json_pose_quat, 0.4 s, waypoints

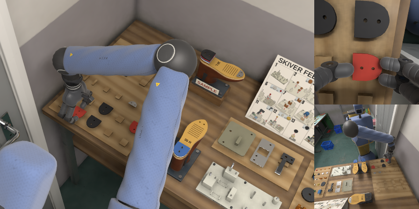R 668 143 21, 0 -1 -100, -96 27 0, 41, tips 0 -33 159, 15 31 161, -15 31 160. Base. Camera -167 -329 1384, 58 10 -81, 28 -96 8
{"arm": {"position": [0.668, 0.143, 0.021], "rotation": [0.004, 0.603, -0.798, 0.004], "gripper": 0.041, "thumb": [0.000, -0.033, 0.159], "index": [0.015, 0.031, 0.161], "middle": [-0.015, 0.031, 0.160]}, "base": [0.000, 0.000, 0.000]}

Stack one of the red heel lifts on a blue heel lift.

{"arm": {"position": [0.666, 0.136, 0.060], "rotation": [0.000, 0.599, -0.800, 0.002], "gripper": 0.026, "thumb": [0.000, -0.024, 0.155], "index": [0.015, 0.024, 0.158], "middle": [-0.015, 0.025, 0.157]}}
